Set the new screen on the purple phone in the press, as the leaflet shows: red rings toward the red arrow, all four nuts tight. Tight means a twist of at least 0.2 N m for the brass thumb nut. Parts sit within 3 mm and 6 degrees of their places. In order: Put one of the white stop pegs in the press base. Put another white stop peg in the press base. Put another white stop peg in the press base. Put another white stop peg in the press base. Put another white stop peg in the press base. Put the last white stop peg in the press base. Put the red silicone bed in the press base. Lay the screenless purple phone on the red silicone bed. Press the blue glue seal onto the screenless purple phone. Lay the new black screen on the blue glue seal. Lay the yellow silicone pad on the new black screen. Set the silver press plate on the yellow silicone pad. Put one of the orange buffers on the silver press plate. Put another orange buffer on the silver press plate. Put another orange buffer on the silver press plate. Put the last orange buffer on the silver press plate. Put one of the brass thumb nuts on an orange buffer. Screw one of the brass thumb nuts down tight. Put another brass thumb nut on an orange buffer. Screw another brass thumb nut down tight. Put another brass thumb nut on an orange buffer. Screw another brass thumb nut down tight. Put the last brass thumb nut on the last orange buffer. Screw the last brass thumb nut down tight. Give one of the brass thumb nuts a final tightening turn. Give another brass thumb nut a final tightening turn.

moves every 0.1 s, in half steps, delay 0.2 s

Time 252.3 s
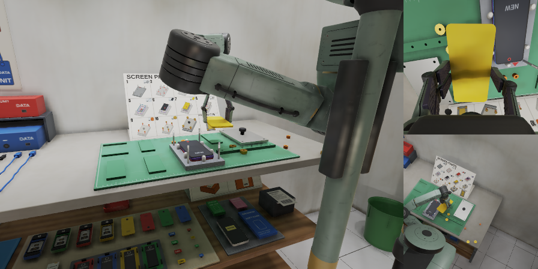C516 R513542444501600500402501478074e496498359

R432498423497482501500e537478420
R450530443498488499500e526498441
R469562466500492500500
R487568488
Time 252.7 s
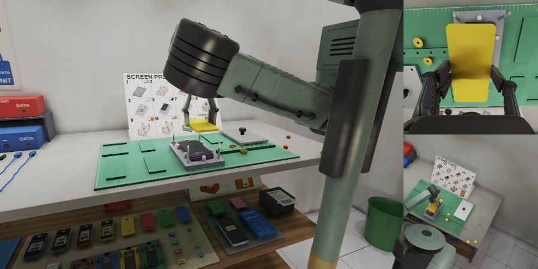C516 R498542428501600500406500465074e501497341

R497552497
R500528500
hold
hold
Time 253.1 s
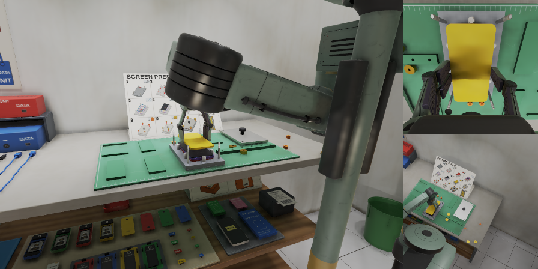C516 R496554425501600500407501463074e502503336

hold
R501510498
R501518498
R501522498
R500516500
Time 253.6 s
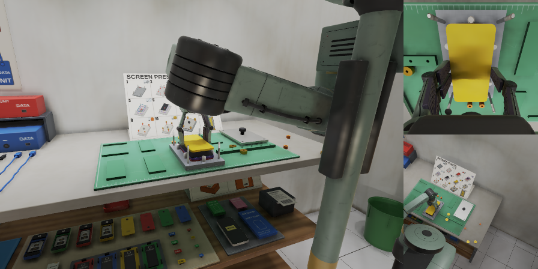C516 R496556425501600500407500463074e502503335

R500510500
hold
hold
hold
